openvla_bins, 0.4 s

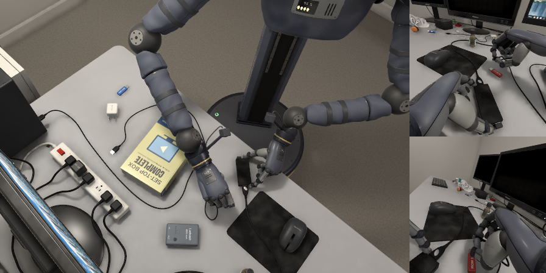R 76 190 1017, 42 66 62, 26 57 -78, 0, tips 18 34 107, 19 54 109, 7 44 68, -10 42 60, -22 40 54. L 142 111 1107, -69 41 60, -11 -87 47, 61, tips 15 5 124, 15 -97 125, 7 -45 63, -10 -43 56, -22 -42 51. Base. Camera 1028, 7 -47 -88

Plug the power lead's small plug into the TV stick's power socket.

122 117 132 157 135 92 1 128 128 128 128 128 128 128 128 128 128 128 128 128 128 128 128 128 129 128 128 128 123 128 128 128 128 128 128 128 128 128 128 128 128 128 128 128 128 128 128
